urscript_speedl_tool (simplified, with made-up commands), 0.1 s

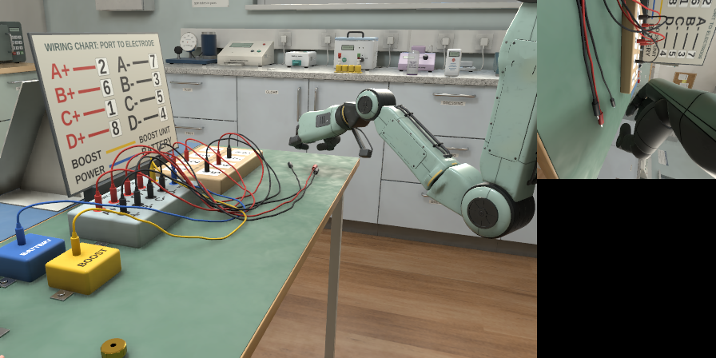R 122 303 1230, 2 58 81, -100 -4 5, 8, tips 22 37 129, 24 76 131, 8 52 90, -13 48 79. Base. Camera 1084, 0 30 95, 100 -1 0

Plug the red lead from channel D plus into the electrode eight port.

speedl(in_tool([0.089, -0.015, 0.059, 0.00, 0.00, 0.00]), a=5)
rq_move(238)
set_thumb([0.000, 0.000, 0.000])
set_index([0.000, 0.000, 0.000])
set_middle([0.000, 0.000, 0.000])
set_ring([0.000, 0.000, 0.000])
set_base([0.000, 0.000, 0.00])
